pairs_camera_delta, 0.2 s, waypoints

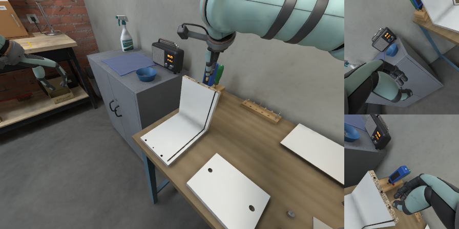R 118 -135 430, -3 72 70, 41 -63 66, 2, tips 13 32 104, 20 46 105, 6 46 105. L -397 -101 465, -5 74 67, -57 53 -62, 18, tips 13 -24 105, 20 -55 105, 6 -55 105. Base. Head -14 32. Camera 445, 4 -74 -67

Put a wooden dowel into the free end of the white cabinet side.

R: position x=-56 y=+26 z=-10 rotation rx=+0.1 ry=-6.4 rz=-5.2 grip=-2 thumb thumb_x=+0 thumb_y=+2 thumb_z=-1 index index_x=-1 index_y=-1 index_z=+0 middle middle_x=+0 middle_y=-1 middle_z=+0 | L: position x=+0 y=+0 z=+0 rotation rx=+0.0 ry=+0.0 rz=+0.0 grip=-1 thumb thumb_x=+0 thumb_y=+0 thumb_z=-1 index index_x=+0 index_y=+1 index_z=+0 middle middle_x=+0 middle_y=+0 middle_z=+0 | base forward=+0 left=+0 turn_left=+0.0
